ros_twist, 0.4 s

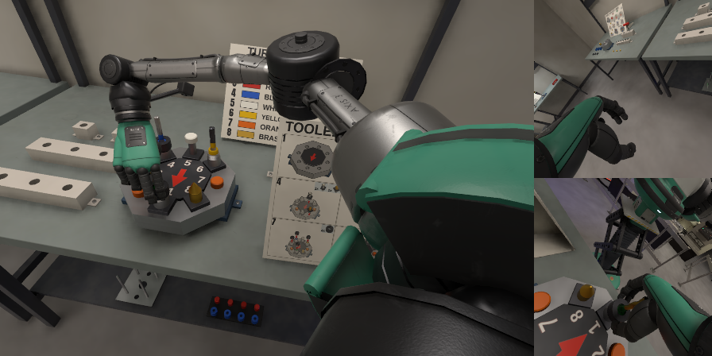R 494 -246 123, 2 -1 -100, -83 55 -2, 36, tips 14 19 124, 23 70 125, 6 70 125, -10 40 65, -21 39 59. L 455 406 291, -1 1 -100, -100 -1 1, 43, tips 15 -17 125, 24 -76 125, 6 -76 125, -10 -41 66, -22 -39 59. Base. Head -51 38. Camera 97 -67 510, 43 -61 -66, -78 -63 8

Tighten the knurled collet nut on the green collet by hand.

right_twist: {linear: {x: 0.003, y: 0.002, z: -0.001}, angular: {x: -0.02, y: -0.01, z: -1.96}}
right_gripper: {position: 0.019}
right_thumb: {thumb_x: 0.002, thumb_y: 0.013, thumb_z: -0.003}
right_index: {index_x: 0.000, index_y: -0.010, index_z: 0.000}
right_middle: {middle_x: 0.000, middle_y: -0.009, middle_z: 0.000}
right_ring: {ring_x: 0.000, ring_y: 0.000, ring_z: -0.006}
right_little: {little_x: 0.002, little_y: 0.003, little_z: -0.004}
left_twist: {linear: {x: 0.000, y: 0.000, z: 0.000}, angular: {x: 0.00, y: 0.00, z: 0.00}}
left_gripper: {position: 0.043}
left_thumb: {thumb_x: 0.000, thumb_y: 0.000, thumb_z: 0.000}
left_index: {index_x: 0.000, index_y: 0.000, index_z: 0.000}
left_middle: {middle_x: 0.000, middle_y: 0.000, middle_z: 0.000}
left_ring: {ring_x: 0.000, ring_y: 0.000, ring_z: 0.000}
left_little: {little_x: 0.000, little_y: 0.000, little_z: 0.000}
cmd_vel: {linear: {x: 0.000, y: 0.000}, angular: {z: 0.000}}
head: {pan: 0.00, tilt: 0.00}
